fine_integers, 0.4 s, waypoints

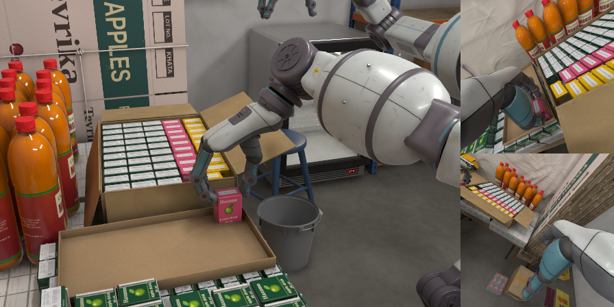R 452 -559 427, 0 0 -100, 100 0 0, 119, tips 21 -14 152, 30 130 154, 6 130 155. L 794 31 205, 3 0 -100, -100 -4 -3, 42, tips 21 -27 153, 33 -90 154, 9 -90 154. Base. Camera 992 775 622, -24 -88 -41, -96 26 0
45155,-55933,42710,-22212,-22216,-5,11900,2129,-1360,15191,2994,12959,15360,575,13027,15451,79393,3144,20499,-22467,21645,-384,4246,2148,-2732,15292,3339,-9007,15414,935,-9030,15392,0,0,0

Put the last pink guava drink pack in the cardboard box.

45146,-55933,42713,-22212,-22216,-5,11900,2124,-1353,15192,2996,12954,15362,572,13023,15453,79393,3144,22099,-22491,21683,-290,2768,2166,-3592,15120,3320,-8601,15348,854,-8518,15329,-4,28,6
